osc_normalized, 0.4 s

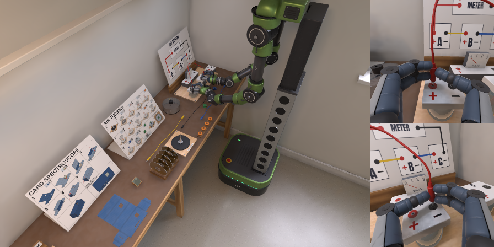R 546 -96 931, 94 -35 -2, -35 -94 -3, 5, tips 0 -12 127, 12 10 130, -12 11 130. L 548 100 939, 100 -1 -2, -1 -100 -8, 5, tips 0 13 127, 12 -8 130, -12 -9 130. Base. Camera -161 1421 2138, 34 -59 -73, -87 -48 -2

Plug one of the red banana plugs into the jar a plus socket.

[-0.007, -0.001, -0.042, 0.000, 0.000, 0.000, 1.00, 0.000, 0.000, 0.000, 0.000, 0.000, 0.000, 0.000, 0.000, 0.000, 0.001, 0.004, -0.040, 0.000, 0.000, 0.000, 1.00, 0.000, 0.000, 0.000, 0.000, 0.000, 0.000, 0.000, 0.000, 0.000, 0.000, 0.000, 0.000]
